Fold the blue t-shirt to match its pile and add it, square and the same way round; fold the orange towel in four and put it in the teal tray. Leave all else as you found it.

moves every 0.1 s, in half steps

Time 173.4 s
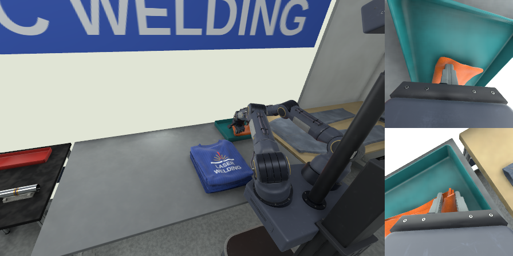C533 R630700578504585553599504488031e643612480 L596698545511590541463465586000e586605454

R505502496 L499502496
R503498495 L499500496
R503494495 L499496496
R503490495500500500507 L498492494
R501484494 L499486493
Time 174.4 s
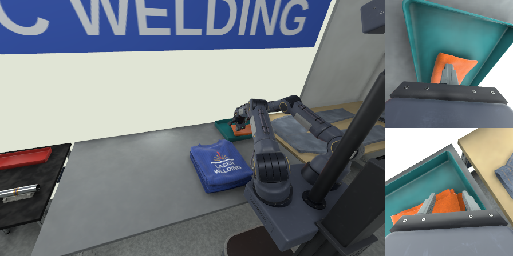C533 R631693576504585553599504487067e643603478 L595691544511591541463466586000e586598452

R500458490 L498458491500500500540
R498458488500500500518 L497458490500500500540
R498458488 L497458490500500500538
R498460488500500500514 L498462491500500500540
R500466490 L499466493500500500532
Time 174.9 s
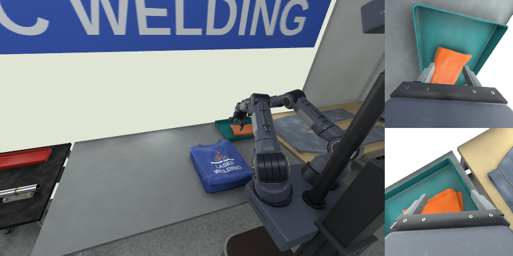C533 R630681574503585553599504488110e643594476 L595680542511591541463466586078e585589449

R501474492 L499474493
R501484494 L499486496
hold
L499498498
hold
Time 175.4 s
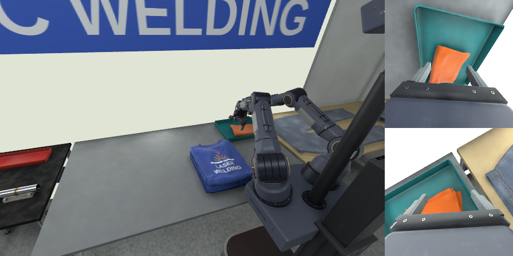C533 R631679573503585553599504488110e643591475 L595678542511591541463466586088e585587448

L499496496
R502494490500504500500 L499494493
R505488483498508504500 L502488486498500501503
R509476470495514509500 L501478473497500503500
R516466459493522513500 L502468465497500503506
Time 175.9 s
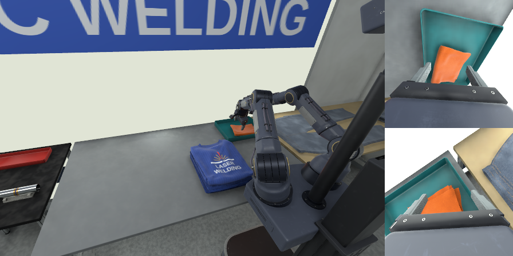C533 R632676569504586550598508480110e644587473 L595675538510591539463467587088e586584447

R519460447491528515500 L503460456495500504500
R521456440488532517500e503444469 L502458452495500504509
R522454438487532518500 L503456449494502505500
R521454440489532519500 L503456449493502503503
R521454440489534519500 L503454449493500503500
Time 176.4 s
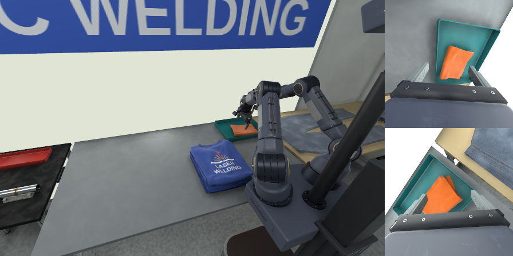C533 R637666556502591542588519455110e646572465 L596665527507593535465469588100e588570439

R521452437488534520500 L504454448494500505503e514458463
R521452440487532518500 L504456448494502505500e514462463
R521454440487532518500 L504456451494500502503e508464462
R521452440489534519500 L501454450494500502500
R519454441489532519500 L501456450493500503503
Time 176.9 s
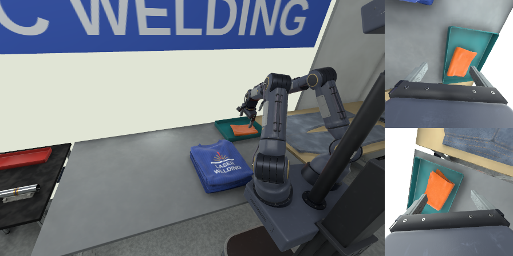C533 R643654541497594533566526429110e653558454 L597654515505595530466473590106e590559428

R517456445488530517500 L504458453494502505500
R515462452488526514500 L503464459495502504500
R511474466492518509500 L502476470497500503500
R505484478497510505500 L501484482
R503492487 L500492490498500501500
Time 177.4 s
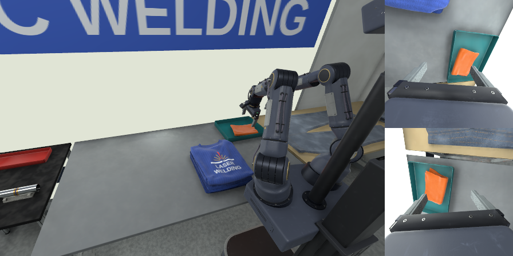C533 R646646530492596527547527416110e659551447 L597646506502596527467475591109e590553420

R501496494498502501500
R500498497
R499498498500500500500
R499498498
R500498497e491502502
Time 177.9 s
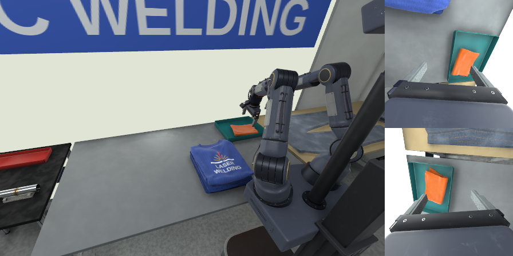C533 R646646530492596526546527415110e659550446 L597645506502596526467476591109e591553420

hold
hold
hold
hold
hold
